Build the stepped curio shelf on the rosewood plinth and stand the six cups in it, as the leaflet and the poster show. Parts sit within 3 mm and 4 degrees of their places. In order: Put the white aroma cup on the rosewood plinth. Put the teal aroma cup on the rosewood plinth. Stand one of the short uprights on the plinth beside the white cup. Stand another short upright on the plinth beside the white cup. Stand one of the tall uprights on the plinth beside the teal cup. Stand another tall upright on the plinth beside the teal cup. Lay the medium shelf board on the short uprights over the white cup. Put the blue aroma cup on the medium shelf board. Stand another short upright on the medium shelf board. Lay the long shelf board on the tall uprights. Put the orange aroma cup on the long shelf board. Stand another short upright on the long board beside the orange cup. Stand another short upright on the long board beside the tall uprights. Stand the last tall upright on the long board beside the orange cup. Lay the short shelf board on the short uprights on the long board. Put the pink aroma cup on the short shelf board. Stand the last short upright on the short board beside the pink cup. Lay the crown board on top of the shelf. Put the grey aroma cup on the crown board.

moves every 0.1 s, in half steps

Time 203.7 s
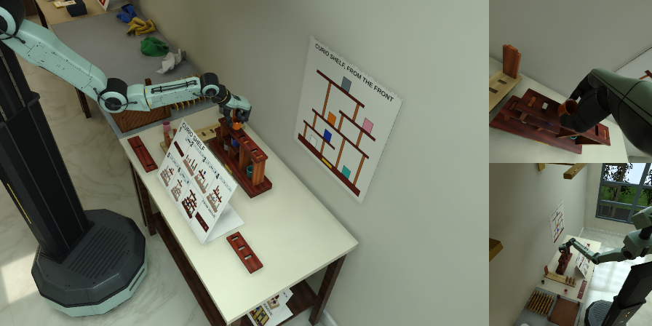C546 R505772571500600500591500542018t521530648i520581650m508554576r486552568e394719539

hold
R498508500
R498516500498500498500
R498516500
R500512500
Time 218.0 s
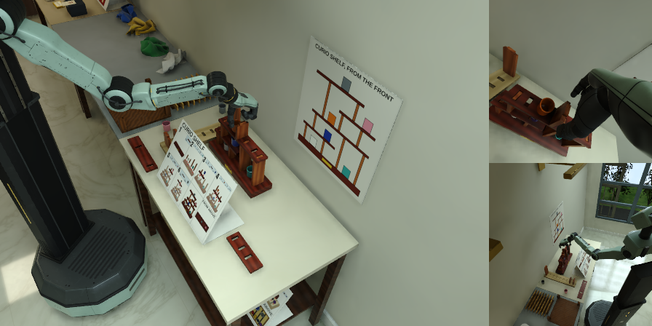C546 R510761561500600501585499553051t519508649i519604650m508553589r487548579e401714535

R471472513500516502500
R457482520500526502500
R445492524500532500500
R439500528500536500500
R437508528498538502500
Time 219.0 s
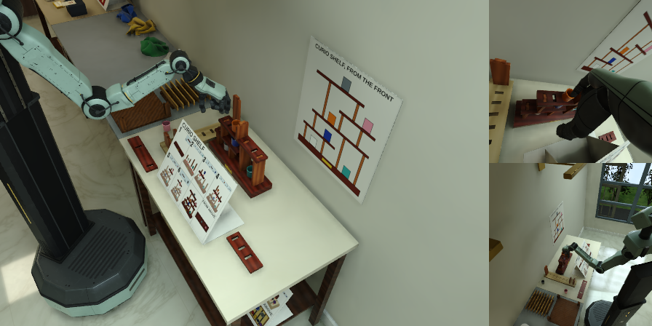C546 R480759574501600501600499493051t519508649i519604650m508553590r487548579e373732545

R437530528500536502500
R439536528500538502500
R439542530498538502500
R439546530498538502500
R439552528500538502500
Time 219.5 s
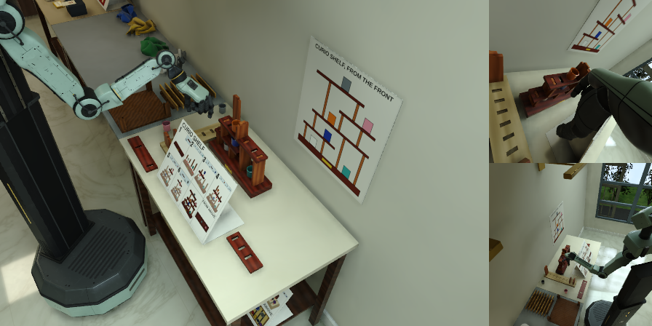C546 R463770582501600500591500458051t519508649i519604650m508553590r487548579e362736549

R437556528500538502500
R437558528500536502500
R439560528500536502500
R439562528500538502500
R441564528500536500500
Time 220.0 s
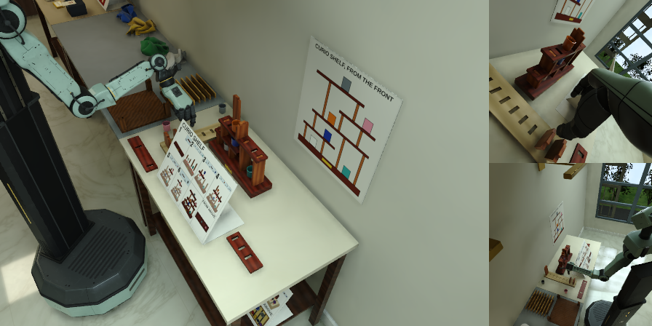C546 R446786590500600500569500428051t519508649i519604650m508553590r487548579e356737553

R445564526500532500500
R453562520500528502500
R471550513500520502500
R486536507500510502500
R494518502
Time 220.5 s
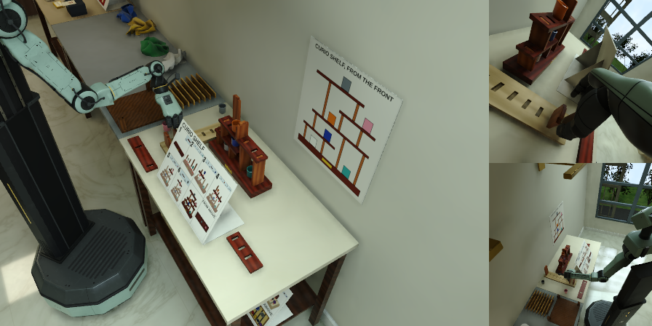C546 R435801595501600500552499414051t519508649i519604650m508553590r487548579e356736557

hold
hold
hold
hold
R502514500t501502500i501499500
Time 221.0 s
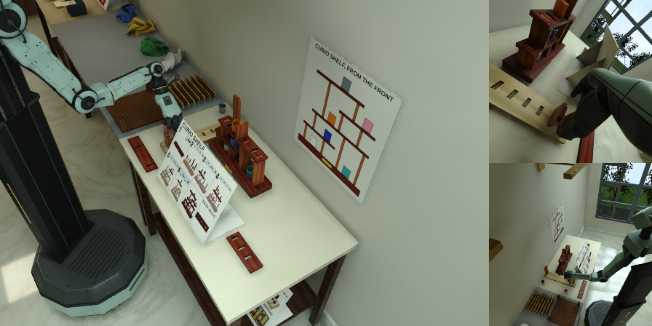C546 R435802595500600500552500414051t519508649i519604650m508553590r487548579e356736557

R502530500t501506500i501495500
R500538500t500509500i500492500
R500536500t500511500i500490500
R500530500502502500500t500511500i500489500
R500522500t500510500i500489500
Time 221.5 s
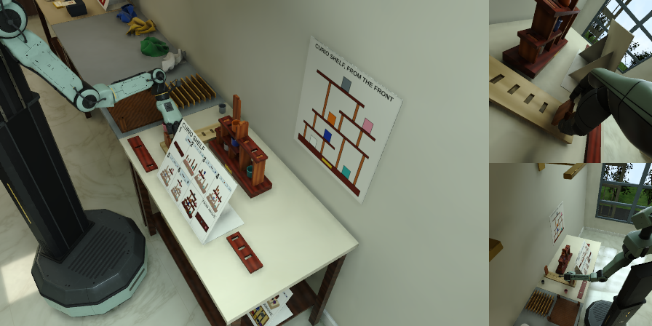C546 R435811595500600500551500414034t519520649i520593650m508553590r487548579e358735558

R500510498500500500500t500499500i500499500
Rt501504499i501493499m500500499r500500499
R498500500t501513498i502486498m500499496r500500497
Rt501520496i502480496r500500496
R500500500m500500496
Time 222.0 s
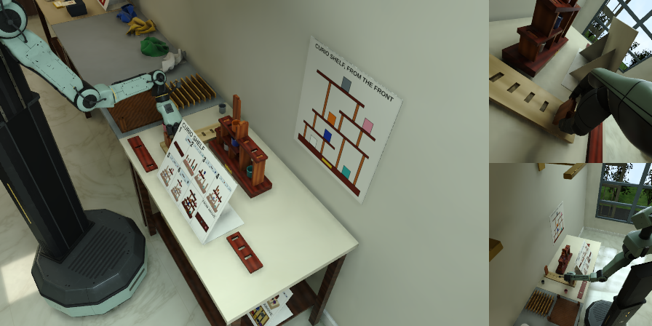C546 R435812595500600500551500414031t520521648i520590650m508552586r487548577e358735558

Rt501522496i502479496m500500496r500500497
Ri503479496m500500496r500500497
Rm500500496r500500497
Rm500500496r500501497
Rm500500496r500501497
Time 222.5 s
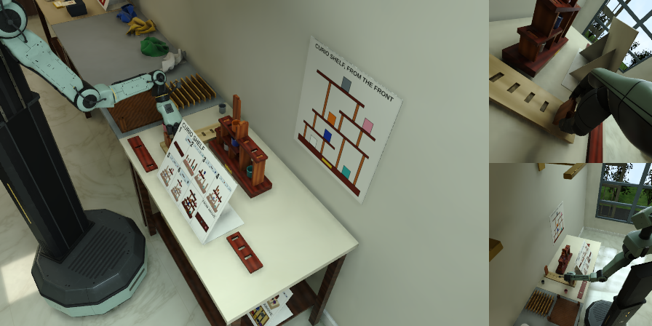C546 R435812595500600500551500414031t520521648i519590650m508552580r487548572e358735558

R500496500
R500476500m500501497r500501497
R502452498
R508428494500496500500
R518410489500490500500m500501499r500502499
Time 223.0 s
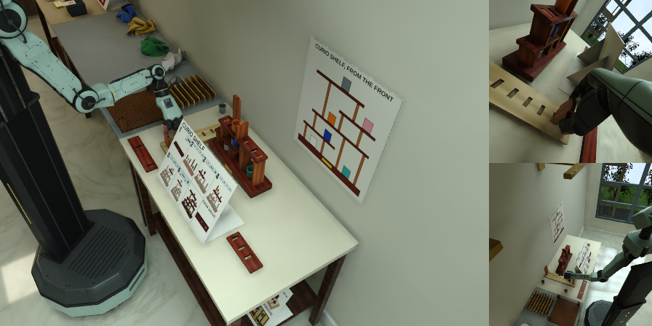C546 R436805595500600500552500414031t519521648i519590650m508553576r487550568e356736557

R533404479500482500500
R545408472498476500500
R555414466498472500500
R561418464500470500500
R563420462500468500500
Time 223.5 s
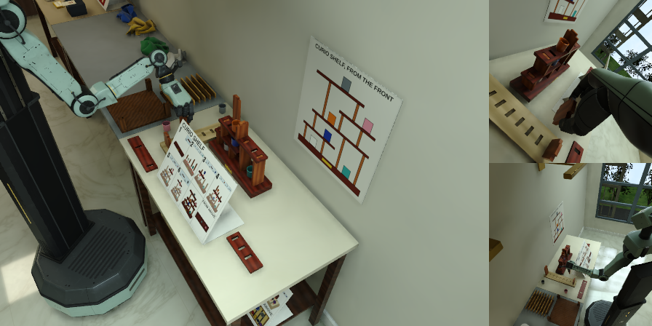C546 R449777587500600501571501429032t519521648i519590650m508554575r487552567e358736552

R564420460500466500500
R564422460500466498500
R564422460498466498500
R566422460498466498500
R566422460500466498500
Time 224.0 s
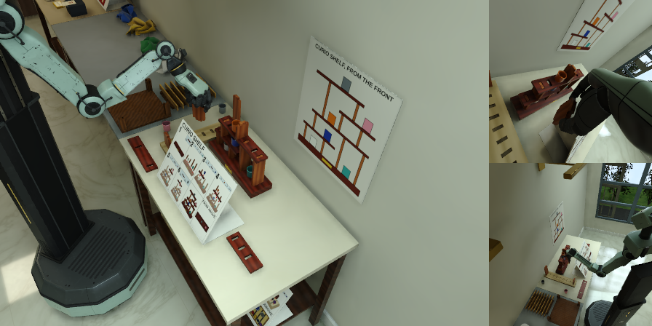C546 R467755576500600500590500456032t519521648i519590650m508554575r487552567e368734549

R564422460500468500500
R563422462500468500500
R563422462500466498500
R564422460500466498500
R564422460500466500500
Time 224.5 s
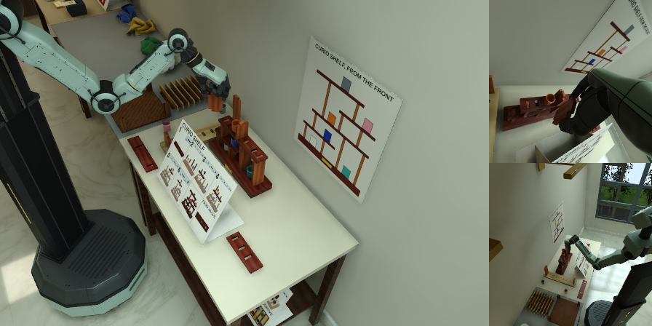C546 R485734565500600500599500487032t519521648i519590650m508554575r487552567e386725545

R564422460502466500500
R564422460502468498500
R564422458500468498500
R564420460500466498500
R564420460502466500500
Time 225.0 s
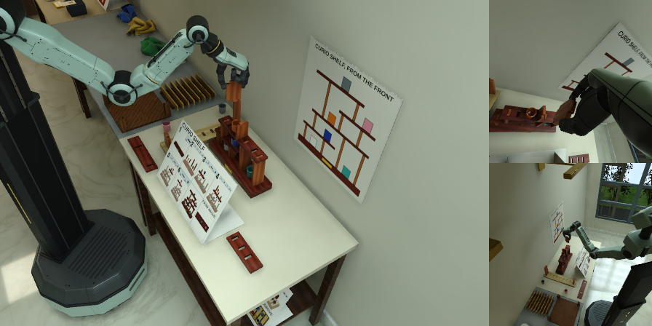C546 R501714555500600499599500517032t519521648i519590650m508554575r487552567e407708537

R564422460502468500500
R564424460500468498500
R559428464500470498500
R551436468502474498500
R539450477502480498500
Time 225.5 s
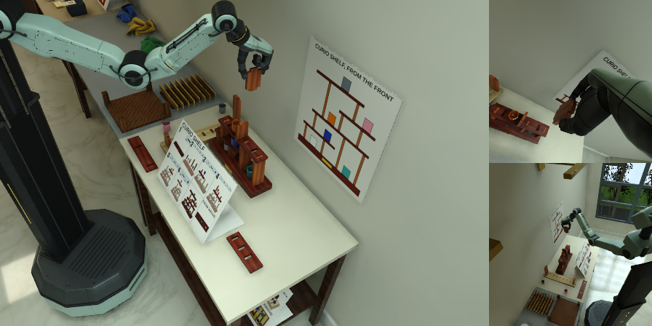C546 R519692544499600500587501548032t519521648i519590650m508554575r487552567e423681526

R525468485500488498500
R510486494500494498500
hold
R500500500
hold
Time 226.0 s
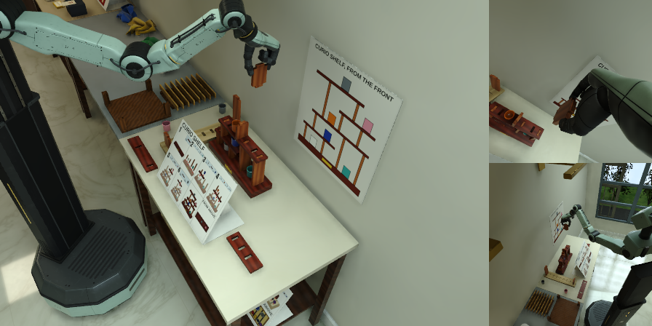C546 R523688542500600500584500554032t519521648i519590650m508554575r487552567e426675524

hold
R500504500
R500512500e502510500
R500520500e502520500
R500526500e502528500
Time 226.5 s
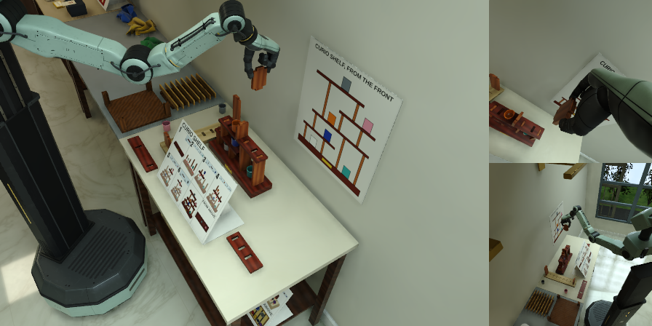C546 R523691541500600500584500554032t519521648i519590650m508554575r487552567e426677524

R500532500e502534500
R500542500e500540500
R500548500e498544500
R500548500e498544500
R498542500e500542500
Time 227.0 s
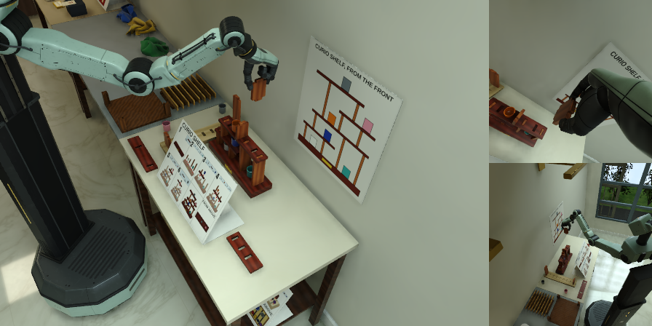C546 R523703541500600500584500554032t519521648i519590650m508554575r487552567e426688524

R498538500e500538500
R500534500e500534500
R500534500e502534500
R498538500e500538500
R498534500e500534500
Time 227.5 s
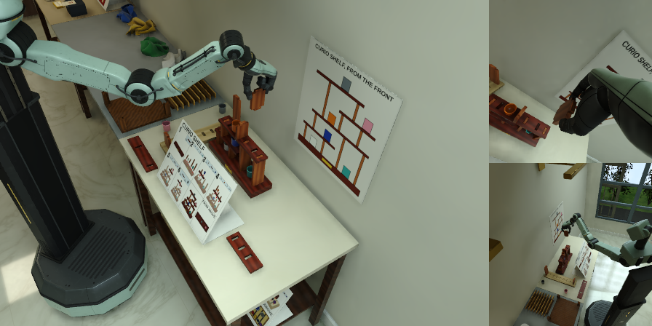C546 R523714542500600500584500554032t519521648i519590650m508554575r487552567e426699524

R500530500e502530500
R500534500e502534500
R500538500e500538500
R500538500e500538500
R500536500e500536500
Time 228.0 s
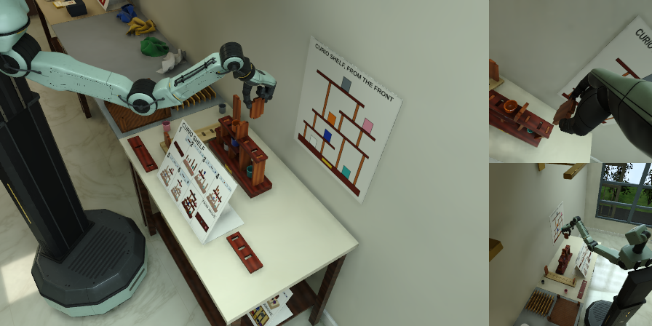C546 R523724542500600500584500554032t519521648i519590650m508554575r487552567e426709524

R498534500e502534500
R498534500e500534500
R500532500e500532500
R500530500e502530500
R500532500e502532500
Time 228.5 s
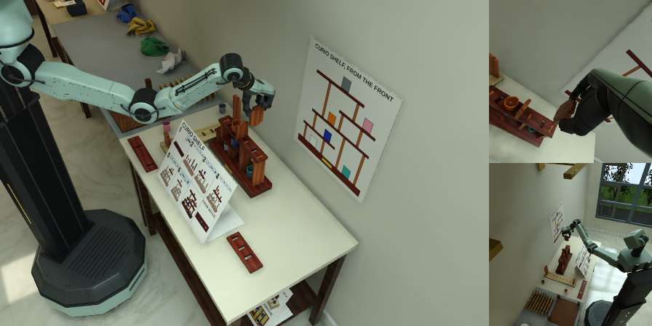C546 R523733542500600500584500554032t519521648i519590650m508554575r487552567e426718524

R500534500e502534500
R500534498e502536500
R500538498e502538500
R498540500e500540500
R498536500e500536500
